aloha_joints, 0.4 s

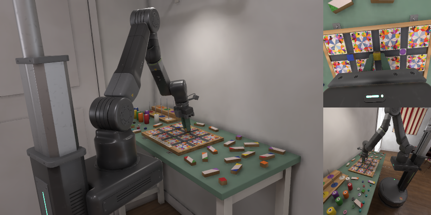R joints -16 48 95 -11 28 42, 568 58 45, 16 -5 -99, -29 -96 0, 21. Torso joints 475. Base. Camera -456 -707 478, 72 66 -24, 66 -75 -6
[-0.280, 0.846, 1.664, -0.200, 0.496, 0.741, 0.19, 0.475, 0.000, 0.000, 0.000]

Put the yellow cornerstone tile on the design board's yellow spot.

[-0.279, 0.855, 1.664, -0.203, 0.488, 0.744, 0.00, 0.475, 0.000, 0.000, 0.000]
